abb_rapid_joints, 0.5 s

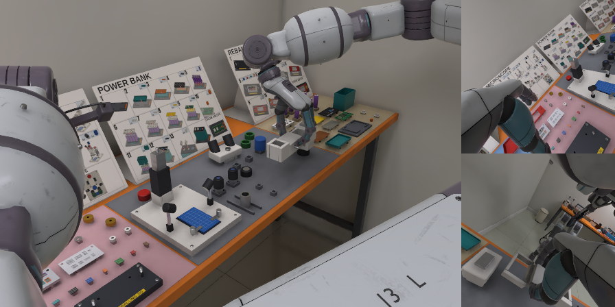R joints 120 40 -103 85 116 -105 -136, 682 -236 123, 0 0 -100, -100 -3 0, 44, tips 21 27 153, 29 90 154, 5 91 155. L joints 98 75 -65 107 79 -60 12, 726 419 224, 0 0 -100, -94 34 0, 119, tips 22 14 152, 30 -130 154, 6 -130 154. Torso joints 407. Base. Camera 129 645 608, 59 -66 -47, -75 -66 -2
T_ROB_R: MoveAbsJ [119.9,39.9,-102.7,85.5,116.5,-104.8,-136.0], vmax, fine, tool0;
T_ROB_R: g_MoveTo 43.7;
T_ROB_R: Set_thumb [21.1,26.5,152.8];
T_ROB_R: Set_index [29.3,90.4,154.4];
T_ROB_R: Set_middle [5.2,90.8,154.7];
T_ROB_L: MoveAbsJ [98.3,75.4,-64.8,106.7,79.2,-59.7,11.9], vmax, fine, tool0;
T_ROB_L: g_MoveTo 119.0;
T_ROB_L: Set_thumb [21.6,13.5,151.9];
T_ROB_L: Set_index [29.9,-129.7,153.6];
T_ROB_L: Set_middle [5.8,-130.2,154.5];
Set_torso [406.6];
Set_base [0.0,0.0,0.0];

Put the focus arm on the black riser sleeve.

T_ROB_R: MoveAbsJ [128.9,37.1,-103.7,84.1,129.5,-102.3,-121.2], vmax, fine, tool0;
T_ROB_R: g_MoveTo 28.7;
T_ROB_R: Set_thumb [23.3,51.5,146.7];
T_ROB_R: Set_index [29.1,73.0,150.6];
T_ROB_R: Set_middle [5.6,81.7,152.2];
T_ROB_L: MoveAbsJ [98.8,75.3,-64.5,106.7,79.3,-60.1,11.8], vmax, fine, tool0;
Set_torso [401.6];
